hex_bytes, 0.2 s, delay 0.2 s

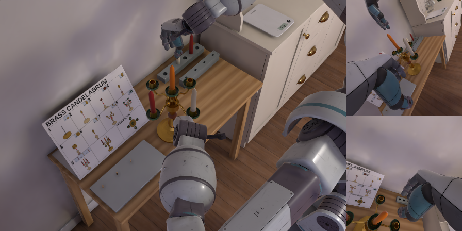R -8 1051 1119, -1 100 1, -55 -2 84, 36, tips 21 30 153, 30 86 155, 6 86 154. L 36 1165 769, 0 100 0, 23 0 -97, 65, tips 22 -15 153, 30 -100 155, 5 -100 155. Base. Camera 1485, 0 79 61, 100 1 0

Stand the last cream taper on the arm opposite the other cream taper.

6BD99892A8067FA7FFB2C800800800800800800800800800800800800800800800756800800800800800800800800800800800800
